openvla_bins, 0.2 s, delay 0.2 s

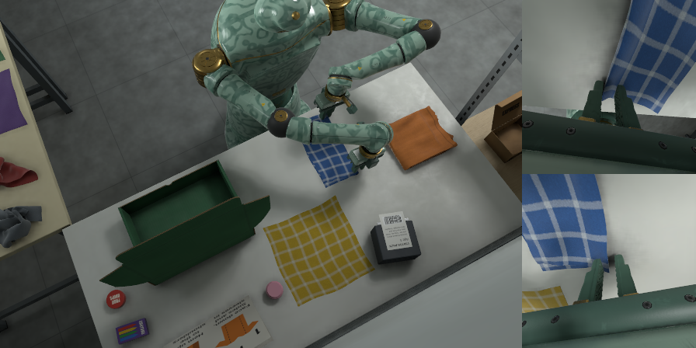R 330 -23 1485, -8 44 89, 89 -37 26, 18. L 232 -213 1569, -9 43 90, -89 37 -27, 18. Base. Camera 2210, -5 -37 -93

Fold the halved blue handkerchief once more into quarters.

129 125 123 133 135 125 42 131 127 123 133 135 125 42 128 128 128
